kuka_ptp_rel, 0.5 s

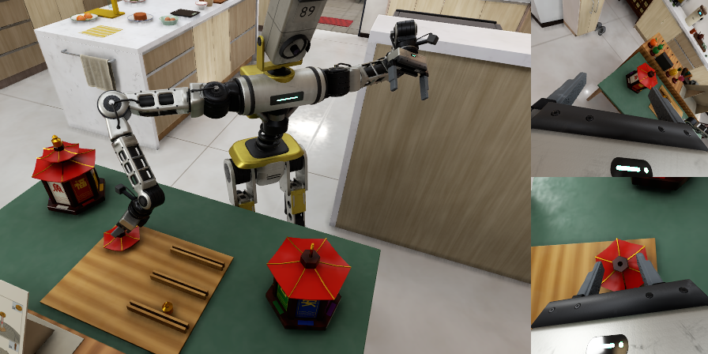R joints 66 100 -113 112 -132 81 153, 137 -590 75, -36 -55 -75, -84 55 0, 58. L joints 109 105 -52 134 -64 79 39, 304 311 496, 74 -32 -59, -15 -94 32, 110. Torso joints 456. Base. Camera 1049 -472 953, -71 31 -63, 37 93 3

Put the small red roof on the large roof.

R: PTP_REL {A1 -1.59, A2 -2.55, A3 -1.96, A4 -3.06, A5 -0.39, A6 -3.36, A7 1.93}
